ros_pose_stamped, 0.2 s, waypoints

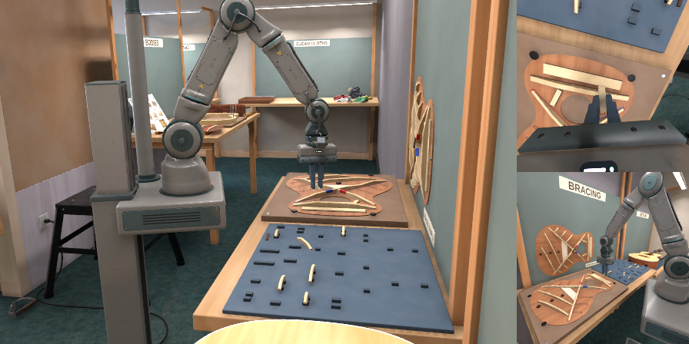R 450 -40 98, 0 0 -100, -100 0 0, 11. Base. Camera 134 -1399 482, 10 97 -24, 99 -11 -3
pose: {position: {x: 0.4505, y: -0.0399, z: 0.0978}, orientation: {x: -0.707, y: 0.708, z: 0.003, w: 0.000}}
gripper: {position: 0.0111}
base: {forward: 0.0000, left: 0.0000, turn_left: 0.000}

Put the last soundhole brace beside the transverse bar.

pose: {position: {x: 0.4570, y: -0.0019, z: 0.0827}, orientation: {x: -0.713, y: 0.701, z: 0.003, w: 0.000}}
gripper: {position: 0.0081}
